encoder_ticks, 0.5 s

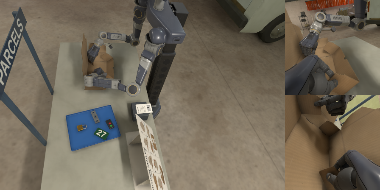R joints 41 10 -51 96 38 -64 -62, 483 -81 42, 32 1 -95, 42 89 15, 0, tips 20 44 122, 16 54 126, 6 45 63, -10 43 56, -22 42 51. L joints 49 51 -83 69 109 -90 -64, 387 127 80, -48 -24 -84, -7 97 -23, 0, tips 16 -43 123, 17 -53 125, 7 -44 65, -9 -40 57, -21 -39 52. Torso joints 597. Base. Camera 408 1045 1117, -22 -55 -80, -97 18 15
2515,2166,1472,3141,2475,1322,1344,0,20,44,122,16,54,126,6,45,63,-10,43,56,-22,42,51,2609,2631,1109,2830,3284,1030,1324,0,16,-43,123,17,-53,125,7,-44,65,-9,-40,57,-21,-39,52,597,0,0,2048

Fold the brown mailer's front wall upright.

2511,2169,1468,3107,2481,1332,1332,0,20,75,105,24,18,103,6,44,64,-10,43,56,-22,42,51,2540,2647,1134,2730,3299,1014,1296,0,20,-75,105,24,-19,104,7,-45,63,-10,-43,56,-21,-40,52,595,0,0,2048
